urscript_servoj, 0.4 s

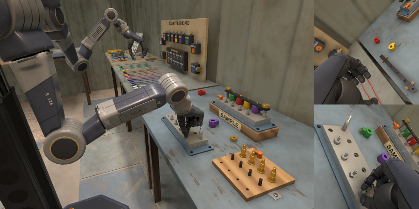R joints 26 13 -25 91 27 -73 -36, 478 -160 45, 0 0 -100, 82 57 0, 0, tips 10 36 124, 18 57 125, 7 43 69, -10 40 61, -21 40 55. L joints 70 46 -49 109 51 -96 -5, 439 346 251, 0 0 -100, -98 18 0, 39, tips 15 -20 124, 21 -75 125, 4 -74 125, -12 -75 122, -27 -77 109. Torso joints 636. Base. Camera 204 -688 425, 28 87 -41, 94 -33 -5
servoj([0.4602, 0.2200, -0.4442, 1.5907, 0.4683, -1.2705, -0.6291]) # right
rq_move(255) # right
set_thumb([0.010, 0.036, 0.124]) # right
set_index([0.018, 0.057, 0.125]) # right
set_middle([0.007, 0.043, 0.069]) # right
set_ring([-0.010, 0.040, 0.061]) # right
set_little([-0.021, 0.040, 0.055]) # right
servoj([1.2258, 0.8062, -0.8502, 1.9011, 0.8885, -1.6823, -0.0800]) # left
rq_move(150) # left
set_thumb([0.015, -0.020, 0.124]) # left
set_index([0.021, -0.075, 0.125]) # left
set_middle([0.004, -0.074, 0.125]) # left
set_ring([-0.012, -0.075, 0.122]) # left
set_little([-0.027, -0.077, 0.109]) # left
set_torso([0.636])
set_base([0.000, 0.000, 0.0000])

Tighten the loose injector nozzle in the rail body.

servoj([0.3735, 0.1340, -0.4601, 1.6765, 0.1078, -1.1646, -0.0670]) # right
set_thumb([0.020, 0.060, 0.115]) # right
set_index([0.020, 0.038, 0.116]) # right
set_middle([0.007, 0.044, 0.065]) # right
set_ring([-0.010, 0.041, 0.057]) # right
set_little([-0.021, 0.040, 0.053]) # right
servoj([1.2236, 0.8072, -0.8506, 1.8997, 0.8876, -1.6818, -0.0785]) # left
set_little([-0.027, -0.078, 0.109]) # left
set_base([0.000, 0.000, 0.0004])
